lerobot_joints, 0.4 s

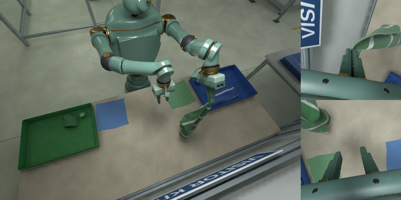R joints 107 2 -86 58 124 -113 93, 581 0 412, 26 0 -97, 1 -100 0, 40. L joints 104 1 -33 37 63 -109 -37, 715 156 568, 67 0 -75, -75 0 -67, 2. Torso joints 402. Base. Camera 879 -211 1094, -42 19 -89, 33 94 4
{"right_j1.pos": 107.4, "right_j2.pos": 1.7, "right_j3.pos": -85.6, "right_j4.pos": 57.8, "right_j5.pos": 123.5, "right_j6.pos": -113.3, "right_j7.pos": 92.5, "right_grip.pos": 36, "left_j1.pos": 103.8, "left_j2.pos": 1.4, "left_j3.pos": -33.2, "left_j4.pos": 37.2, "left_j5.pos": 63.4, "left_j6.pos": -109.4, "left_j7.pos": -36.7, "left_grip.pos": 2, "t1.pos": 401.7, "forward.pos": 0.0, "left.pos": 0.0, "turn_left.pos": 0.0}

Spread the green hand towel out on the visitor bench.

{"right_j1.pos": 107.4, "right_j2.pos": 1.4, "right_j3.pos": -85.7, "right_j4.pos": 57.4, "right_j5.pos": 123.5, "right_j6.pos": -113.3, "right_j7.pos": 92.5, "right_grip.pos": 36, "left_j1.pos": 103.7, "left_j2.pos": 1.6, "left_j3.pos": -33.1, "left_j4.pos": 37.5, "left_j5.pos": 63.6, "left_j6.pos": -109.5, "left_j7.pos": -36.6, "left_grip.pos": 0, "t1.pos": 401.7, "forward.pos": 0.0, "left.pos": -21.2, "turn_left.pos": 0.0}
